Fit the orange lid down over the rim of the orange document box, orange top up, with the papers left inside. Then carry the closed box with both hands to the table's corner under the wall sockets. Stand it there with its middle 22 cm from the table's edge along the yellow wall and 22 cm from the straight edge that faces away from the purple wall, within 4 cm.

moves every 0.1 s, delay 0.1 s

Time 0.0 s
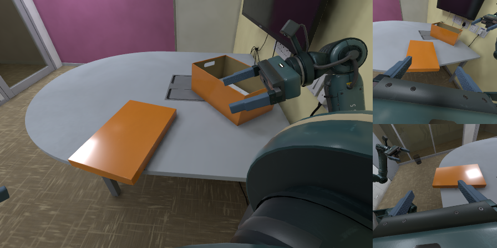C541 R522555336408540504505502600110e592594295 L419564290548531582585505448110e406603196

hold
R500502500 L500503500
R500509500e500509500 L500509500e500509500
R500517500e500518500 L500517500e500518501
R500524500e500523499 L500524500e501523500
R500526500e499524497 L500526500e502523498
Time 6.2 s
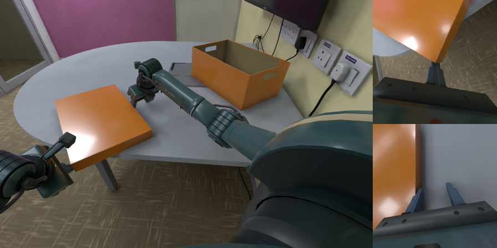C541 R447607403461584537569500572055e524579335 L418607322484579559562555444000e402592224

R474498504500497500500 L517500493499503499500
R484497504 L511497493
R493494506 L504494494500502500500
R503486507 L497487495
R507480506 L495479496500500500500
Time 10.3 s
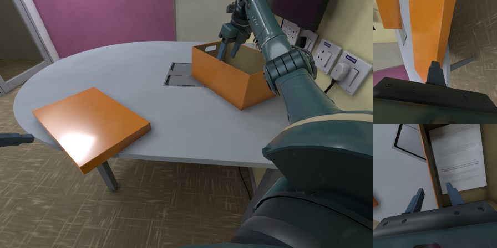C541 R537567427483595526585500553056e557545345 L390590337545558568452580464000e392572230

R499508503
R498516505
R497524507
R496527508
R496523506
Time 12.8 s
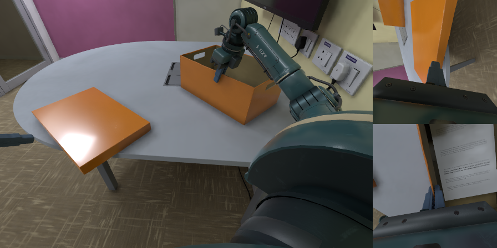C541 R526580400479595522574500567003e575563335 L390590337547557568455581463000e392572231

R483497453501491500500 L501500499499500498500
R482497453501491500500 L501499499
R482497454501491500500e514497490 L501500499500500499500
R482498454501490500500e512499491 L501500499500500498500
R482498455501490500500e508500494
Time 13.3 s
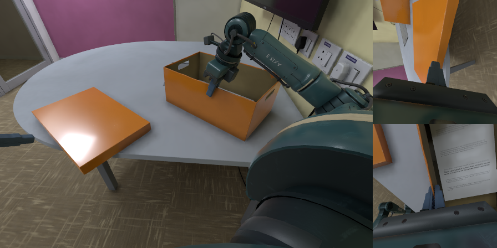C541 R517581375476595519562500578003e587560328 L391590336548556567457582462000e392572231

R482499456501490500500e509493495 L500500500499500498500
R483499458501491500500e507487497 L500499500
R487499467500492500500e506489498 L500499500500500499500
R491500477500495500500e501498500 L501500499
R495500489
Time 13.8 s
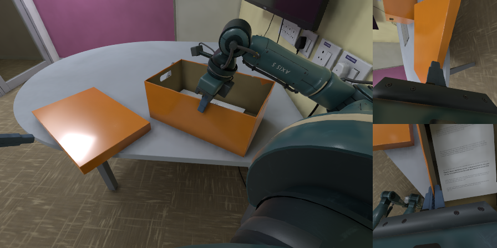C541 R510580355474595515551500586003e591557326 L391590337550555567460583462000e393572232

hold
L499500500
hold
R500499500500499500521
hold
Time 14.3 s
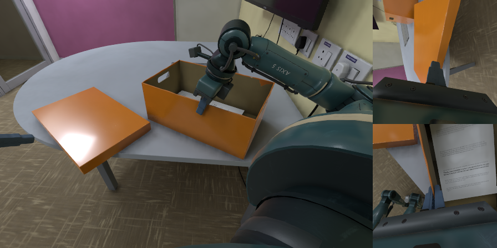C541 R509580353473595515550500587004e590557327 L391590336550555567460583462000e393572231

R500499500
R501499500
R501497500
R503490498 L500500500500500499500
R505481497
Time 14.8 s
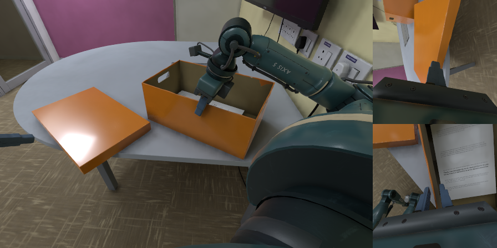C541 R509579353473595515549500587024e590556327 L391590336550555567460583462000e393572231

R507472496 L501500500499500498500
R507469497e501483502 L501500500499500498500
R500475501500501500500e494488507 L501499500
R492484506e482502514 L501500499500500499500
R482490513501502499500e471511521 L500501500500500498500
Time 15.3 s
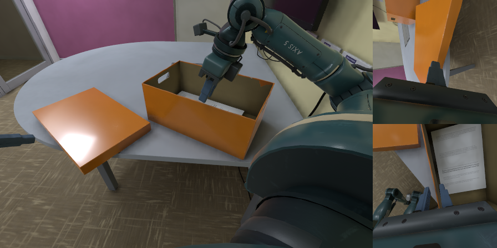C541 R511566352473595516550500587024e590551328 L391590337551554566462584461000e393572232

R472494520501503499500e460508525 L500500500499500498500
R463496525501503498500e455501526
R457497528501504498500e456493523 L501500500500500499500
R455496530502505498500e456486520 L501500500500500498500
R454496531502504498500e456480517 L501500499499500498500
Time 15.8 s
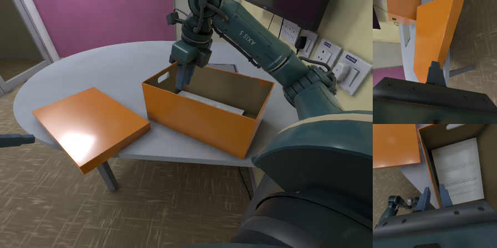C541 R493563364478596518555497584024e570553340 L392590336553553566464585461000e393572232

R454497532502504498500e459478513 L501500500499500498500
R454498533502504499500e455482510
R455501532503505499500e452488507 L501500500500500498500
R456510531502504499500 L502503501
R457519529502504499500 L502505502
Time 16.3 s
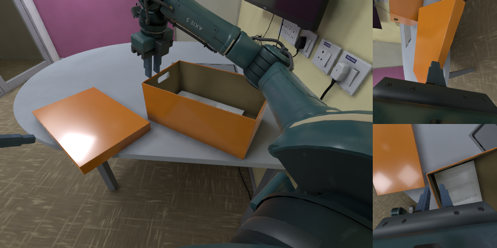C541 R469562380483596523561492579024e546543346 L392590336555552566467585460000e393572233

R462530526502504499500 L503506503500500499500
R468538523502503499500 L504509504
R472545521502502499500 L504510505
R475547518501502499500 L504509505
R478545515501502500500 L504509504
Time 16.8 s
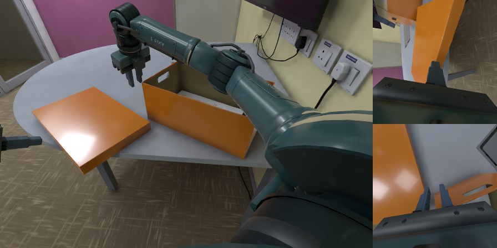C541 R451580392488596526564488575024e524545345 L394594338555551566468586460000e395573234

R481540513501502500500 L504508504
R486531510 L503506503
R491520507 L502504502
R496510503
hold
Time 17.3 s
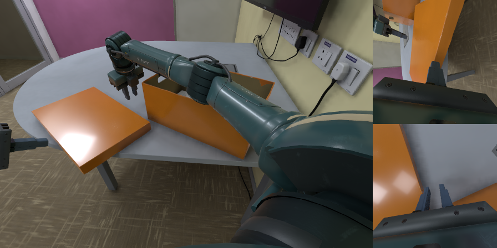C541 R443595397489596526566487574024e512549341 L395597340555551566468586460000e397574236

hold
hold
R500510500499500500476 L501509500498500497500
R498519499 L502518501496500494500
R496523496498500500500 L504522504495500492500
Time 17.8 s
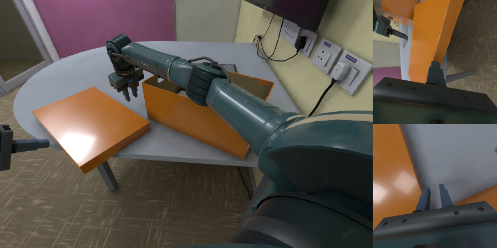C541 R443598397489596526566488574019e511550341 L395599340557551565470586458000e397574236

R494519494498500500500 L505519506496500493500
R492511491 L508511508497500496500
R491505490 L509504510
R494501492 L506500507
hold
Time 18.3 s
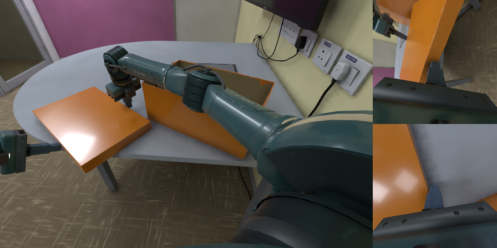C541 R439605393489596524566489574000e509554339 L399606344561549562477586454000e402572244

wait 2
R497500498 L502500502
R497500497 L502500503
L503500503
R497500497
hold
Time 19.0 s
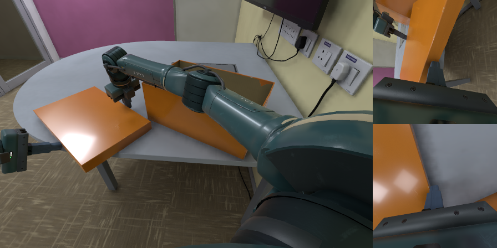C541 R439605393489596525566488574000e509554339 L399606344560550562477586453000e403571245

hold
R497489497 L504489503
R497476496 L505477503
R499460496 L507460503
R501450496 L509450503
R502445497499499501500 L510443504
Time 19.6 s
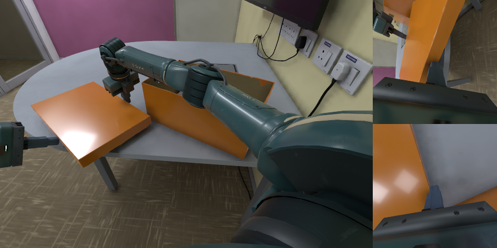C541 R440596393490596525566488574000e510550340 L400598344560550562477585453000e401570243

R503443497 L512442504
R507443497 L516442504501500499500
R514446498499498501500 L523446504502499499500
R524455499 L535454505
R534465500499498501500 L546463505501499500500
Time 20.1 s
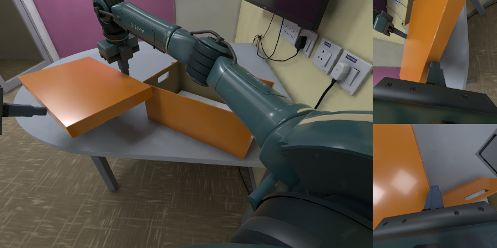C541 R445568393490596525565488575000e512536341 L405569345560550563478585453000e396562242

R543478502499497500500 L555476506501499500500
R547488502499497500500 L560487506501498500500e508509505
R548495502499497501500 L562495506501498499500
R549498502499497501500 L563497506501498499500
R549500501499497501500e544512501 L563498505
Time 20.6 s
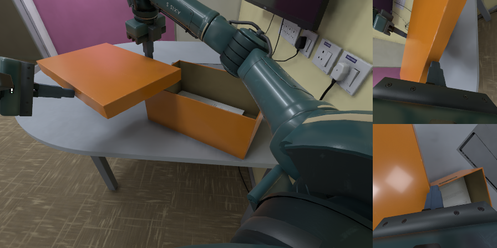C541 R469558397489596525563488577000e533536346 L430559347557551565479585452000e397564243

R549500501499497501500 L563498505501499499500
R548500502499497500500 L563498505502498499500
R548499502499496500500 L562498506502498500500
R549499501 L563499505501499500500
R549500501498497501500 L563499505501499499500
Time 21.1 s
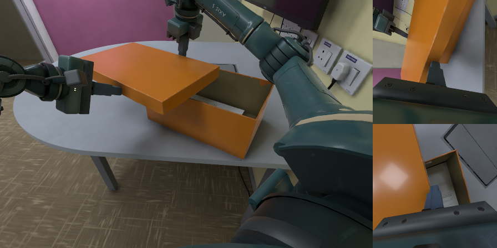C541 R497558400488596524560487579000e556539345 L460559349554550567481585451000e404565250

R548499501498497501500 L563498505501498499500e531499522
R548499501499497501500 L563498506501498500500
R548500501499497501500 L563498506502498500500
R547501501499496501500 L562499506502498499500
R542504501 L557502505
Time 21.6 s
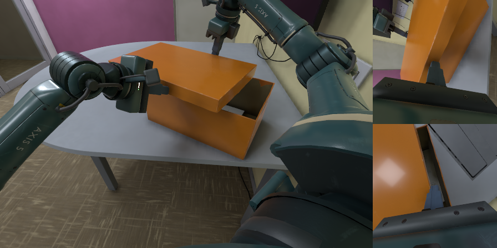C541 R524558403487596523557488581000e574540339 L489560351552551569483585450000e418563260

R536507500499497500500 L550506505501499499500e531495514
R525510499 L538509505e521492510
R515510498 L527509504e515494507
R505506497 L515505504502500499500
hold
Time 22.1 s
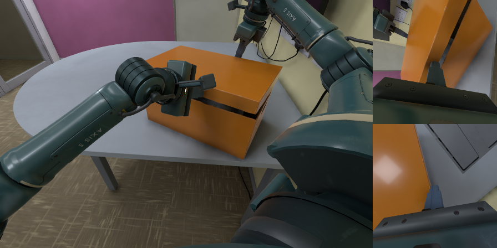C541 R543562406486596523554487583000e584541333 L510563352550551570484585450000e430560266

hold
hold
R491504494498497501500 L505502500501498500500
R489508492498495501500 L505506496501496500500
R490512493 L505510497
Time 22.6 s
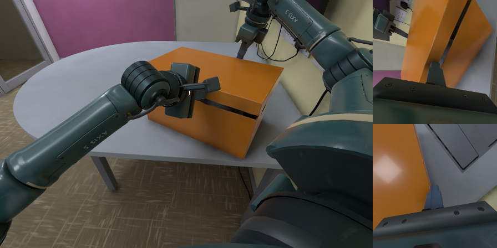C541 R543563406486596523553487584000e584541333 L511564352549551571485585450000e430561266

R493515494499498501500 L504514501
R494518495 L504518503
R494518496 L504518503
R495517496 L504516503
R495515495 L504513504
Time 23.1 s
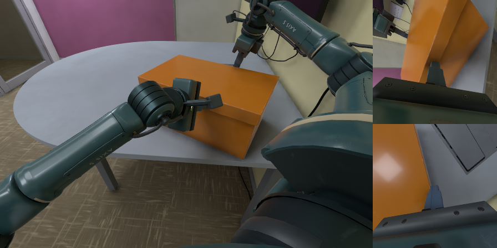C541 R542571405485596523550487585000e587542331 L511572350547551572486585449000e430565264

R495509495 L504508504
hold
hold
hold
hold
R499502503 L500499497
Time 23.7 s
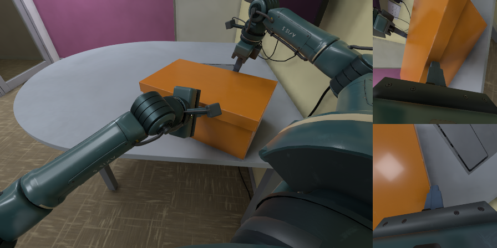C541 R542574405485596523550487585000e588543331 L511576350547551572486585449000e430568264

R503502509 L496499492501500499500
R504504510497500500500 L491502495499500497500
R504504506495500500500 L486505501497500494500
R503507502493500499500 L480508507495501490500
R503510500491500499500 L476510511493501487500
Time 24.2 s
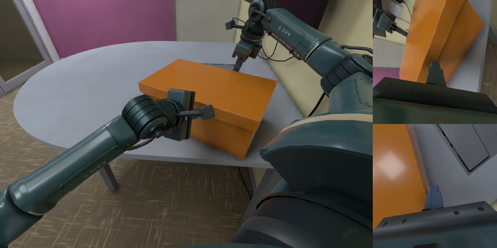C541 R543576408485597518550492586000e584543333 L508576348550549571490585448000e426569261

R502512500489500499500 L472511513491501486500
R502512499488500499500 L470512515491501485500
R501513497488500499500 L471512516491501484500
R500515496488500498500 L472513517490501484500
R499516495488500498500 L473512519490501484500
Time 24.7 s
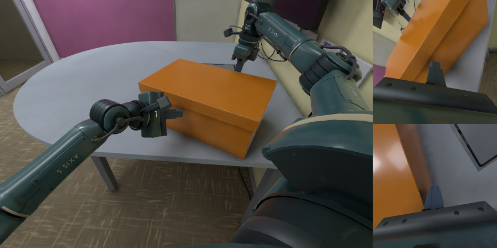C541 R544582408487599499550508586000e575544339 L493582355563545563510576436000e421573257

R499517495489500499500 L474512520490501484500
R500515495490500499500 L477510517492501486500
R499512495492500499500 L483508514494501489500
R495508493495500499500 L494505513496501493500
R492506492497500499500 L503502513498500497500
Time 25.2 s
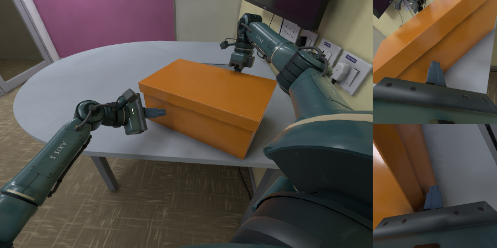C541 R544589405489597480550523583000e564545343 L481587365575535555527560425000e428574260

R490504491 L509500512
R489502491 L509500510
R491502494 L508500506500500500500
hold
R491502498
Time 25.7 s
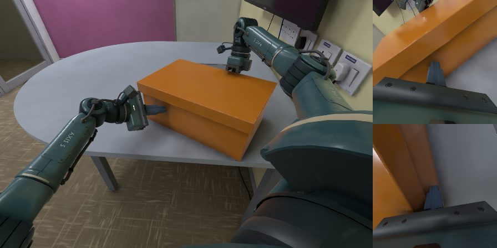C541 R542591402492597478551523583000e567547342 L481588370576534555529558424000e435569265

hold
R491501498 L510499502
R491495498 L511493502
R492488498 L513487501
R496482497499499503500 L518481499501501499500
R499482497499498503500 L523480496501500499500
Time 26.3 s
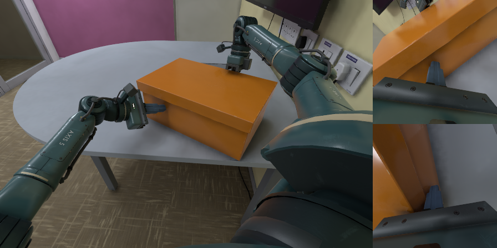C541 R542590401493597478551523583000e567546341 L481586370575535556530557424000e434569264

R500487498499497503500 L525484496501499500500
R499491498499497503500 L523489496
L519492497501501499500
R493495498
hold
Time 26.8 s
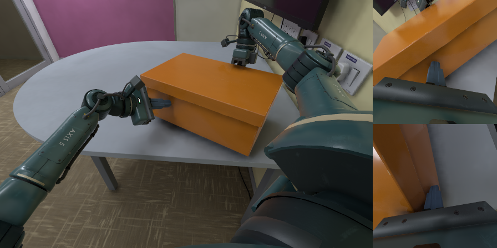C541 R546585401493597478549523584000e568544342 L486581369573536558532557424000e431570263

hold
R490497498
hold
Le504495503
R491497498 L514496499e502493503
R496496498499498503500 L520495498502501499500e502496502
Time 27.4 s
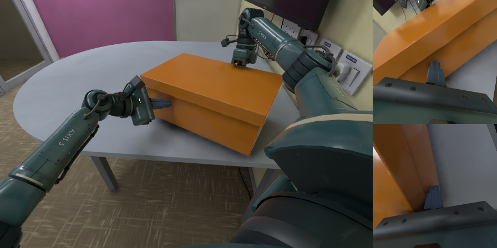C541 R546585401493597477549523584000e567544342 L486582369573536558532557424000e431569263

R504496499499496503500 L530495495502499499500
R513496499499494504500 L541494491501497499500
R518496499499492504500 L549494489501495499500
R521497499499491503500 L554495487502495499500
R521498499499491503500 L556496486502495499500
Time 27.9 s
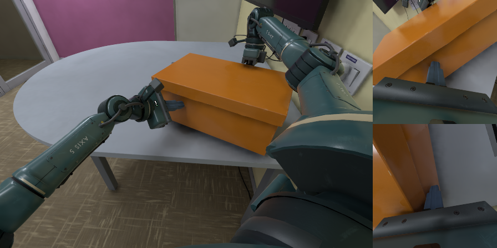C541 R556585402495597477542523588000e569543341 L498581365568536564539557428000e428569262

R524500499499492502500 L552499487501494499500
R524502499499492502500 L550500487501494499500
R520505499499493502500 L543504488501495499500
R515508499499494502500 L535507490501496498500
R508510499499496502500 L525510494501498498500e517509500
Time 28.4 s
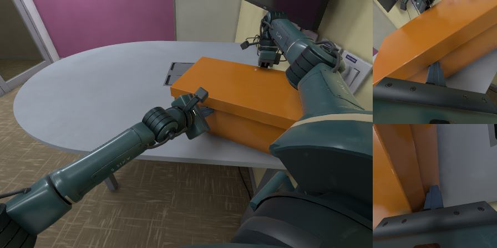C541 R569587403497597476530524592000e568542341 L520583360560535572547558433000e435568265

R503512499 L517515496e509499502
R498508499499498502500 L510515498e505496503
R496503498 Le503498502
L504506500
hold
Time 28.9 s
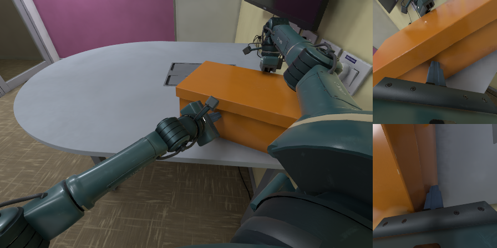C541 R572591404497597476527524593000e568543342 L524587359559533574549558435000e439571265

R496501499499500501500 L503505499499500501540
R498501500500503500500 L502508493499502501540
R501501502502507499500 L500510485499505501540
R503502502502510499500 L497510484498508502540
R504502500502511499500 L495507486498510502540
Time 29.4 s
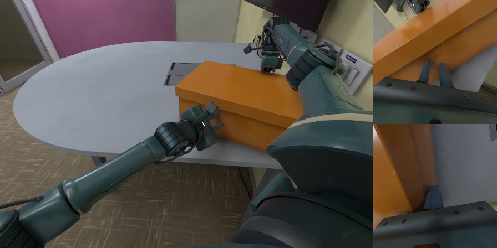C541 R572591404497597478533522592000e569543341 L524590355562535571545558432026e437571264

R502501500501510499500 L494505491498511503540
R501501500501507499500 L493505494497511503540e490470506
R499501501500504500500 L491504496497509501540e493488501
R500500500500502500500 L493504495497509499540
L495503494496508497540
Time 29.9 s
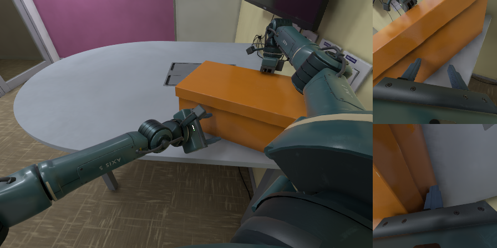C541 R572592404495598480545520587000e572544340 L521592351572540557530556423071e430560266

R500500500 L497502494494506493534
L499501494493504491500e500519493
L500500495493503490500e502516495
L502499496493502490500
R500500500499500500500 L504499497494502492500
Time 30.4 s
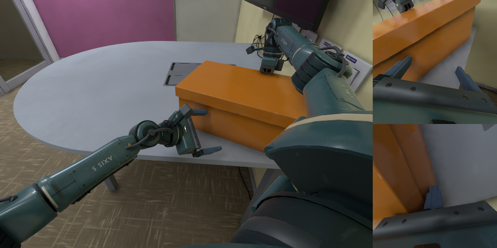C541 R572592404495598480546520587000e572544340 L520593348582534546530543415110e430570263

R499500499 L506499500496501494500
R498500498499500501500 L508499503498501496500
R497500496499500501500 L509500505
R494500495498500501500 L510499506
R492500495 L508500505
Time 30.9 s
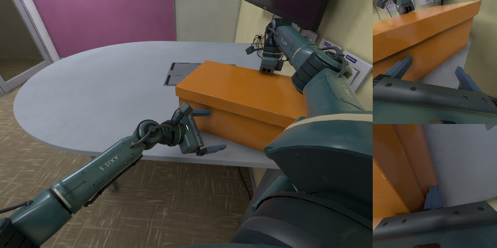C541 R572592403495598478546521586000e572544340 L523592349585530543532536412109e435574263

hold
L509500500
R492500498 L509500499499503501500
hold
hold
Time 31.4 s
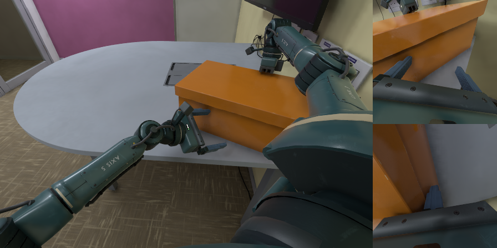C541 R572592402496598478546521586000e574545339 L523592351584529546535536414109e435574263

R492492498 L509492499
R492484498498499502500 L510483499
R493478498 L512475498500503500500
R494477498499498503500 L514475496
R496482499499496503500 L519481495501502501500
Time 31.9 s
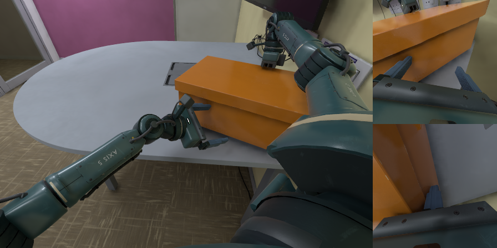C541 R572586402497597478546521586000e573543340 L523586351583529547536535414109e434570264

R498489499499495503500 L524488493501500501500
R500498499498495503500 L527497492501500501500
R500506499498495502500 L526505493500500501500
R497513499 L521512495
R495515499499498502500 L517514496501503501500
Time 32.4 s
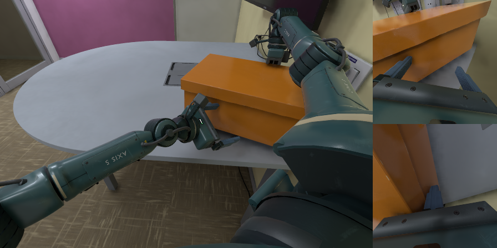C541 R576585403498597478539521590000e569540341 L530586349580530553542535416109e433562266

R493515498 L515515496
R492512498 L513512496501504501500
R492506497498499503500 L512505496
hold
hold
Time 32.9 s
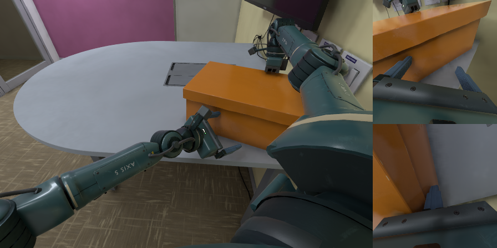C541 R576592404498598478538521590000e570543341 L532592349579529554544535417109e436567266

R496500502501499501500 L510499498
R501499505505499499500
R505498507506500498500 L509498499
R506495507507500498500 L504498498
R504486507508500497500 L496496493499503502500
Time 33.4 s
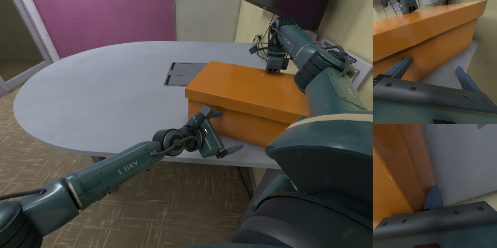C541 R578591406501599485538514591000e573544339 L533592349580530552541536416110e438568266

R503477506509500496500 L488494487499502503500
R497464507510500496500 L479490482498501505500
R492455507512500495500 L474487479496501507500
R489451506512500495500 L472485478495500508500
R490455505510500495500 L474486479495500508500
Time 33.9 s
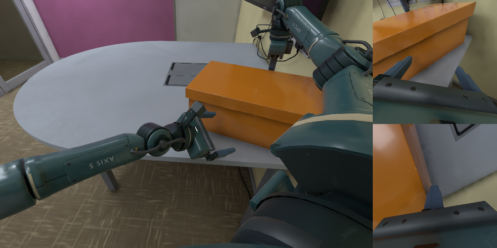C541 R577574410509600504538493592000e580541336 L524588340578539549537535414110e427555266

R492467504507500496500 L481489484496500506500
R494478503505500497500 L487493489497500504500
R497489502 L494497495498501502500
hold
L501500500
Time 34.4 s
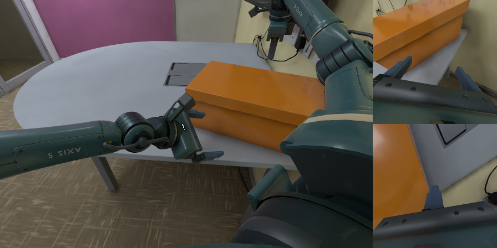C541 R574561411514598514537482591000e580537336 L517583334575548547534533412110e419538264

hold
R499500500500500500540 L500499499500500501500
R493497498500500500540 L495494497499500502500
R486493495500500500540 L489487494498500504500e494479495
R476488492500500500540 L482479490497500506500
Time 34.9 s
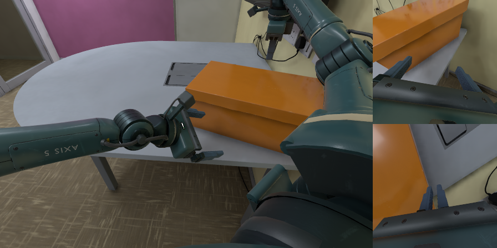C541 R572560410514598514537482591017e580537336 L515582333574549546533533412110e418537263

R469485491500500500540 L478475486496500507500
R467484490500500500540e493493504 L476473485495500507500
R470486490500500500540e495488503 L478474487495500507500
R478489493500500500540e497490500 L483480490496500506500
R485493495500500501540e498493500 L489488493498500504500
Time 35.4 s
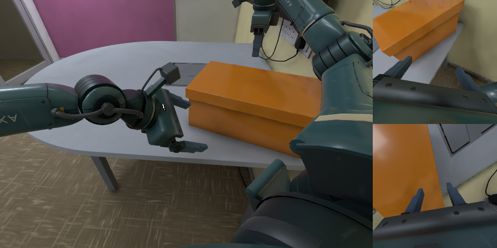C541 R557553405514598514537481591062e578535337 L504569326567562542529530409110e411523257

R492497498499500501540e499495499 L495494497
R498499499500500500535e500498500 L499498499
R500500500500500500500
hold
hold
